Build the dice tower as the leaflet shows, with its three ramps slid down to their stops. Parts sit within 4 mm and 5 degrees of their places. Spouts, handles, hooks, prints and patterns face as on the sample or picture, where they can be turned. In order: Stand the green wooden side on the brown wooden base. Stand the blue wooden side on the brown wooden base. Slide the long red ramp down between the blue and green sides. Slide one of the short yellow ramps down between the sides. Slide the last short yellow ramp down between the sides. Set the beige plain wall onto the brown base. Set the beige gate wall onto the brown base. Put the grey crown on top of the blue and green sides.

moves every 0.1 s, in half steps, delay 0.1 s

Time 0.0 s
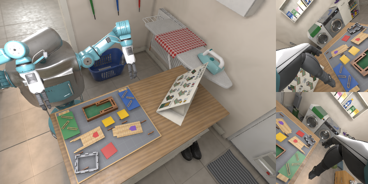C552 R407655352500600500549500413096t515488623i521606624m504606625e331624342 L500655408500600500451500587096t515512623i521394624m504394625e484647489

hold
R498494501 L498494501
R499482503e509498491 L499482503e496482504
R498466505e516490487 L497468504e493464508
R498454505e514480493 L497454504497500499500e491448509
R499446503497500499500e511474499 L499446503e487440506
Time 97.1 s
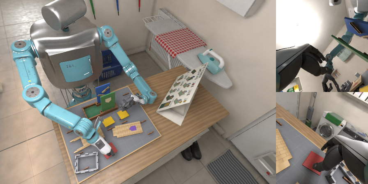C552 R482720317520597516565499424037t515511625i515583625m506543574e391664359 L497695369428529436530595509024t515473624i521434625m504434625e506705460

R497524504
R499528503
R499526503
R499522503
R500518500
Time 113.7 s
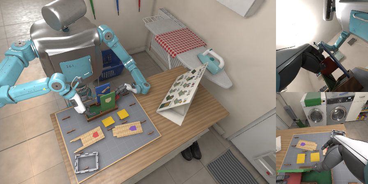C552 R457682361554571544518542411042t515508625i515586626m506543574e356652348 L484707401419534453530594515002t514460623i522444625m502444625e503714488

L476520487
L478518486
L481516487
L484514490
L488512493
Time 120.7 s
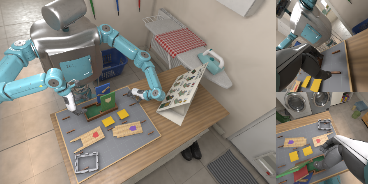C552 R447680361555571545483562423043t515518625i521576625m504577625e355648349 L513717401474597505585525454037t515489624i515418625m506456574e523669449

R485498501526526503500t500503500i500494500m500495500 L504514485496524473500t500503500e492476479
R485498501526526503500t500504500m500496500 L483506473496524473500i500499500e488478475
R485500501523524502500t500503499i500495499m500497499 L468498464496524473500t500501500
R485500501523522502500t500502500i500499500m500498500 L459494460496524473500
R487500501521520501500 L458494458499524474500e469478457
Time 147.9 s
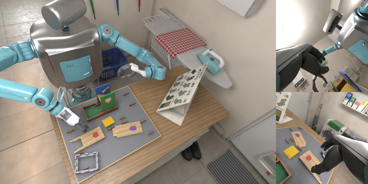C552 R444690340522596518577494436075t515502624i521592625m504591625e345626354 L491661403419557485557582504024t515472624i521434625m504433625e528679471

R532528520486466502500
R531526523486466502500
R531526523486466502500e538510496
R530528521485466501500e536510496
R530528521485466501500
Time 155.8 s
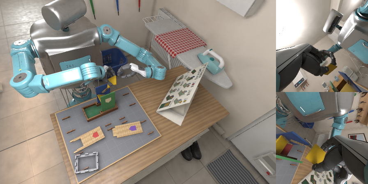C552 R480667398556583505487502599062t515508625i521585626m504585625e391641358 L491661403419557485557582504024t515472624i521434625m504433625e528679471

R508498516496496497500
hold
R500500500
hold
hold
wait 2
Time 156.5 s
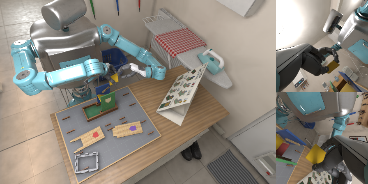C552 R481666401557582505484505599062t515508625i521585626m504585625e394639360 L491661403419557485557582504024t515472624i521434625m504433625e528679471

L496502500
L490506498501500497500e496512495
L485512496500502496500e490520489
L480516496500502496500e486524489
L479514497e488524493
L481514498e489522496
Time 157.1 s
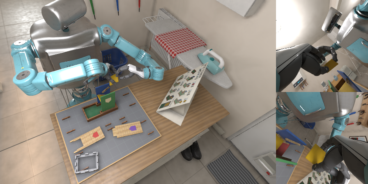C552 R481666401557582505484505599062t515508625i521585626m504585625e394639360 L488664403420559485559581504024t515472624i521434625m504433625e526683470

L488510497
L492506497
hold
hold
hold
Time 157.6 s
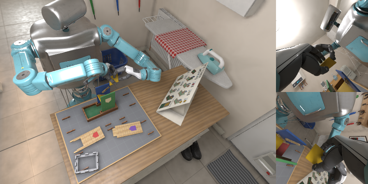C552 R481666401557582505484505599062t515508625i521585626m504585625e394639360 L485666402420559485559581504024t515472624i521434625m504433625e525686469

Lt500489500i500507500m500507501
hold
Lt501490500i500507500m500507501
Li500507500m500508499
Li500506500m500506499
Lt500498500
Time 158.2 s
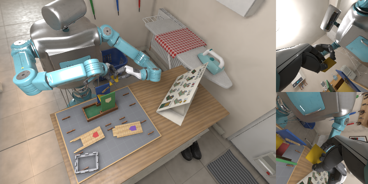C552 R481666401557582505484505599062t515508625i521585626m504585625e394639360 L485666402420559485559581504004t516462625i521443626m504443626e525686469

Lt499496499m500503499
Lt499494498i500503499m500503499
Lt499492497i500504498m500504498
Lt499492497i499505498m500505498
Lt500491497i499505498m500506497
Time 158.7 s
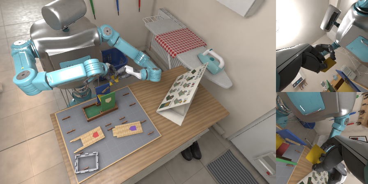C552 R481666401557582505484505599062t515508625i521585626m504585625e394639360 L485666402420559485559581504001t515461624i521445625m504445626e525686469

Li499506498
Rt500508500i501496500m500497500
Rt500503500i500499500m500499500
Rt500499500i500501500m500501500
Rt500499500i499502500m500501500
Rt500498500i500502500m500502500
Rt500498500i500503500m500503500
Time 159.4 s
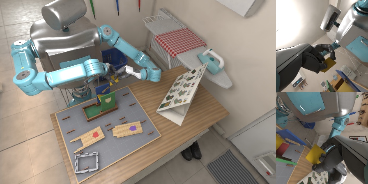C552 R481666401557582505484505599065t515506625i521586626m504586625e394639360 L485666402420559485559581504001t515461624i521445625m504446625e525686469

Rt500494500i500506500m500507500
Rt500494500i500507500m500507500
Rt500496500
hold
hold
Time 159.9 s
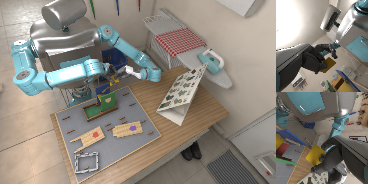C552 R481666401557582505484505599079t515500625i521594626m504594625e394639360 L485666402420559485559581504001t515461624i521445625m504446625e525686469

hold
R497498499
R493492499
R491486500 L503500501500498500500
R487478500501502502500 L511498508499492503500
R484472499504506503500 L520500515497486504500
R483468497506512504500 L529510520498478505500e499518554
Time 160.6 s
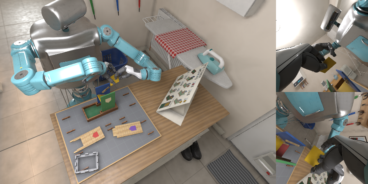C552 R479664401556582505485504599080t515500625i521594626m504594625e393638360 L486666403420558483558581505001t515461624i521445625m504446625e525686471

R487466495510518507500 L529522520497470508500e491532566
R491464495512524507500 L518544514495466509500e482540575
R494464496513528509500 L503560507494468507500
R493464494514530511500 L491560500498478505500
R494464492516532510500 L486548493500486504500
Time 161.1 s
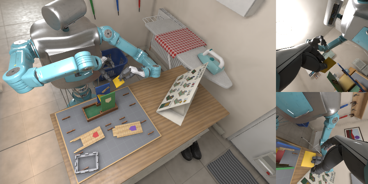C552 R476654400552585503503495600080t515500625i521594626m504594625e388633358 L491674406424552461550585517001t515461624i521445625m504446625e522694488

R494464492516532510500e476468500 L487528491499492503500
R495464494514532511500 L490514493
R498466496514530511500 L495504498
R504470498516530510500
R514476502516532510500
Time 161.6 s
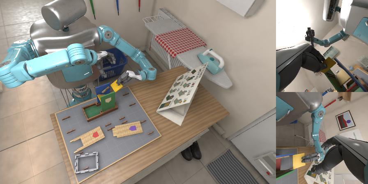C552 R474645398544590501533484593080t515500625i521594626m504594625e382625359 L489681404426550455547586519001t515461624i521445625m504446625e519698492

R526480508516532510500
R537486513513532509500
R544492515513530509500
R547494516515530508500e527472529
R547494516516532510500
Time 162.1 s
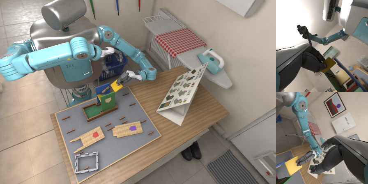C552 R481640401535594502560476577080t515500625i521594626m504594625e386619363 L489681404426550455547586519001t515461624i521445625m504446625e519698492

R545492516514532511500
R546492518513530509500
R543494515512528507500
R537494513512526507500
R527496510510520507500
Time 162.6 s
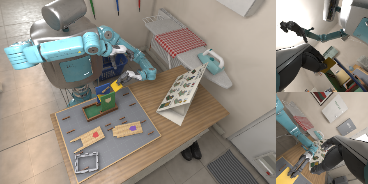C552 R493639405527596506581474553080t515500625i521594626m504594625e394612373 L489681404426550456547586519001t515461624i521445625m504446625e519698492

R517498508506512504500
R508500503503506501500
hold
hold
hold
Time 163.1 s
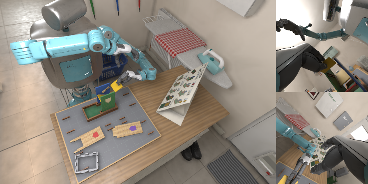C552 R497638407525597508587474543080t515500625i521594626m504594625e397611376 L489681404426550456547586519001t515461624i521445625m504446625e519698492

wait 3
L499500498502500499500
L499500498504500498500
L496502497505500496500
L496502497506500495500
L496502497505500497500
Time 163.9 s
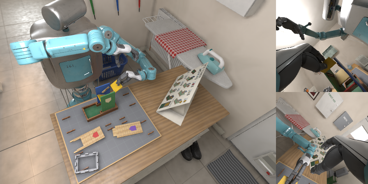C552 R497638407525597508587474543080t515500625i521594626m504594625e397611376 L488681404427553457549584522001t515461624i521445625m504446625e519697492

L496502495504500498500
L493506494
L491506495
L491508495
L491508495
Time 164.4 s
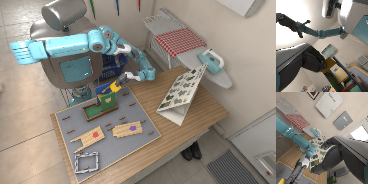C552 R497638407525597508587474543080t515500625i521594626m504594625e397611376 L487683403428555458550583524001t515461624i521445625m504446625e520697491

L491508495
L491506495
L494504496
L496502497
hold
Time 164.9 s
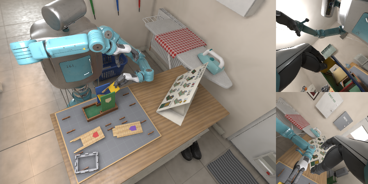C552 R497638407525597508587474543080t515500625i521594626m504594625e397611376 L485684401428555458550583524001t515461624i521445625m504446625e519698490

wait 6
L497502499
L496504497
L491508495
L488510493e499500498
L482514491
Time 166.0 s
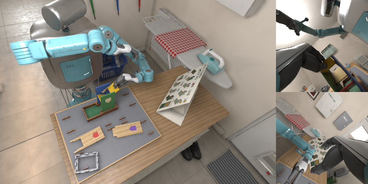C552 R497638407525597508587474543080t515500625i521594626m504594625e397611376 L484685401428555458550583524001t515461624i521445625m504446625e518699490

L481516487
L478518486
L481516487
L482514491
L488510493
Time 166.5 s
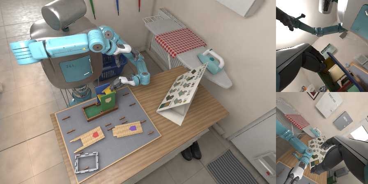C552 R497638407525597508587474543080t515500625i521594626m504594625e397611376 L478689398428555458550583524001t515461624i521445625m504446625e517701488

L493508494
L496504497
hold
hold
hold
hold
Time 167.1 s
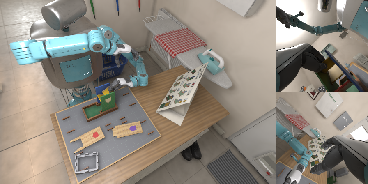C552 R497638407525597508587474543080t515500625i521594626m504594625e397611376 L476691396428555458550583524001t515461624i521445625m504446625e516702487

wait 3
Lt499500500i501500500m501500500
Lt499500500i500501500m500501500
Lt500501500i500499500m500499500
L503498501t500501500i499499500m499498500
L509492505t500502500i500497500m500497500
L518486509t500503500i500497500m500497500
L527480516502498499500t500508500i500492500m500492500
L536478521506494499500t500508500i500491500m500491500
L545476525511488499500
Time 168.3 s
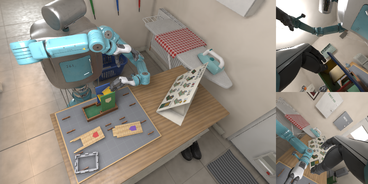C552 R497638407525597508587474543080t515500625i521594626m504594625e397611376 L480688398428556458550583524010t515466625i521441626m504441625e517700488

L551478525515482499500e525460548
L554482517520478500500
L551492505522476499500
L536508479521478497500m501500500
L523524450519480498500
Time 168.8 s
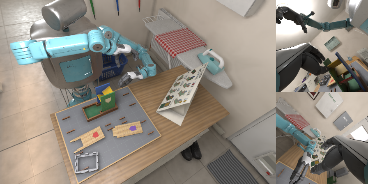C552 R497638407525597508587474543080t515500625i521594626m504594625e397611376 L494684403436563456545578545024t515472625i521433626m503434626e523691499

L512538426517480499500
L504546414517480499500
L499546414514482498500
L499542423513484499500
L500532443508488498500
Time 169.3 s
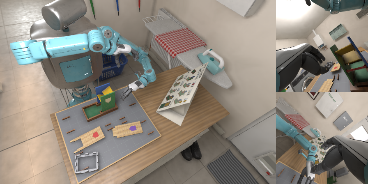C552 R497638407525597508587474543080t515500625i521594626m504594625e397611376 L497694385445571456536568564024t515472625i521433626m504434626e523692487

L500520462506492499500
L500510482
Le503494496
hold
hold
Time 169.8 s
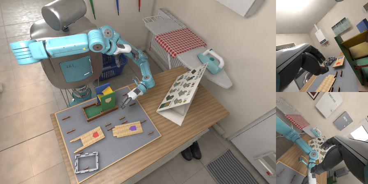C552 R497638407525597508587474543080t515500625i521594626m504594625e397611376 L497699376447573457533564569024t515472625i521433626m504434626e522693481

hold
Lt500505501i500494501m500503497
Lt500516502i498482502m500516486
Lt500528501i496469500m501523467
Lt501532498i495469497m502518456
Lt501526496i496478496m501507465
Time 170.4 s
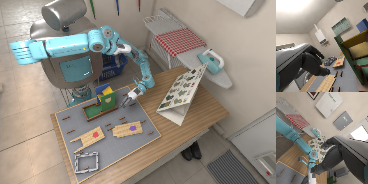C552 R497638407525597508587474543080t515500625i521594626m504594625e397611376 L497699376448573456533565569039t514486627i519416628m505449611e523693481

hold
Lm500499493
hold
hold
hold
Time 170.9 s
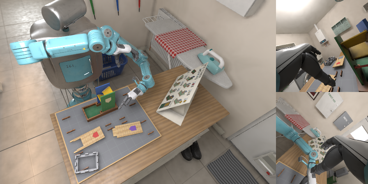C552 R497638407525597508587474543080t515500625i521594626m504594625e397611376 L497699376447573456533565569072t515512623i515394624m506456574e523693481

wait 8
R497504495499504503500t500501500i500499500m500498500 L500502496504498498500t500492502i500502501
R492508488496508506500t500506500i500493500m500492500e496500497 L504506489508494498500t500486502i500507502
R485512478493514510500t500511500i500489500m500488500e491496495 L507512481516490497500t500485501i500511501
R480520467491520513500t500510500i500489500m500488500 L509518476523484493500t500494500i500512501
R477524460488524517500t500510500i500489500m500488500 L511518471527482492500t500497500i500505500
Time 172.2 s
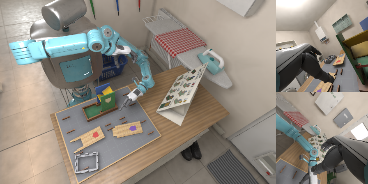C552 R496640404521598505590479538068t515505625i521588626m504587625e396610376 L498700374450577459531559574057t516500625i515401625m506456574e524691479

R474526459487526519500t500509500i500489500m500488500 L513522467530480493500t500498500i500505500
R475528456486528522500t500509500i500488500m500488500 L515522466532478492500t500493500
R475530456486528522500t500509500i500488500m500495500 L513524467532478492500t500499500i500502500
R474528455485526520500t500510500i500494500m500495500e500498504 L513524465528478494500t500497500i500503500
R472530454485526520500t500501500m500498500e504510494 L514524465526476494500t500502500i500501500
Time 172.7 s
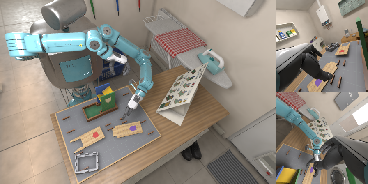C552 R488647392503599490599499517037t515518625i521570626m504570625e393605379 L502707366462589474519534592046t516494624i515410625m506456574e526683470

R469534448485524520500t501505499i500495499m500495499 L514524465524472495500
R467538443483522521500t500504500i501498500m500498500 L513524465521470497500i500499500
R460542435482518522500t500504499i500497499 L513526467520468495500
R459546431482514522500t500507499i500497499m500499500 L515524466518468496500
R459544431483512521500t500501500i500501500m500499500e497502495 L513522467518470496500
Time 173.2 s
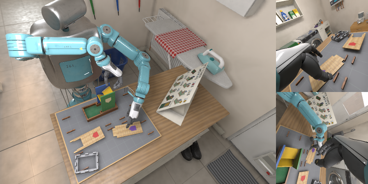C552 R479656377481595477598519494025t515526624i521565625m504566625e393606378 L506714357471595486495513599048t516496624i515411625m506456574e524680459

R465540439484512518500m501500500e499502498 L511522473516472497500
R473528457488508512500m500501500e501502497 L508516479512480497500
R483520473493504508500 L505512487508488498500
R491508486495502504500
R498502496 L502502499500498500500
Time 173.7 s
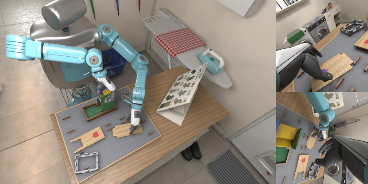C552 R470665363465588469594531483024t515527624i521566625m504566625e392607376 L509719351475597493474501597048t516496624i515410625m506456574e520678450

hold
hold
hold
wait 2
L498504501
L498510501
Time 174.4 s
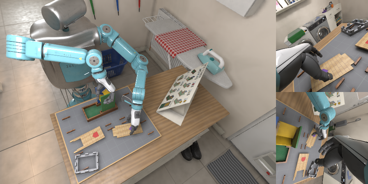C552 R470665362465588468593531483024t515527624i521566625m504567625e393607376 L509719351475597492473501596048t516496624i515410625m506456574e520678450

L497518504
L497524504502500499500
L499528503
L498528501
L498522501
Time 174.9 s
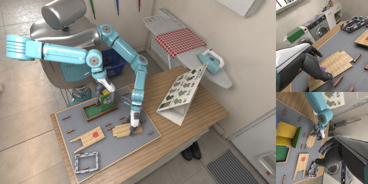C552 R470665362465588468593531483024t515527624i521566625m504567625e393607376 L509724351476597493473500596048t516496624i515410625m506456574e519681450

L498516501
L500512500
L500508500
hold
hold
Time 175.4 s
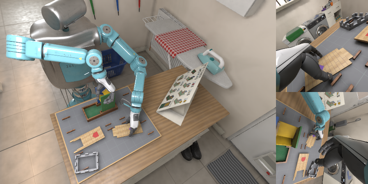C552 R470665362465588468593531483024t515527624i521566625m504567625e393607376 L508728351475597493473500596048t516496624i515410625m506456574e518682451

Lt499498500i499503500
Lt500496500i500505500
hold
Lt499496500i500505500
Lt499496500i500505500
Lt500496500i500505500
Lt500496500i500505500
Lt500497500i500504500
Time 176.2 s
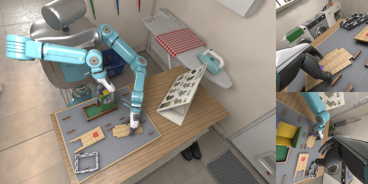C552 R470665362465588468593531483024t515527624i521566625m504567625e393607376 L508728351475597493473500596040t515492624i515417625m506456574e518682451

Lt501490500i501511500m500500498
Lt501483499i502518498m500500497
Lt501481498i502520497m500500497
Lm500500497
Lm500500497
Lm500500497
Lm500500497
hold
Lm500500497
Li501518498m500500497
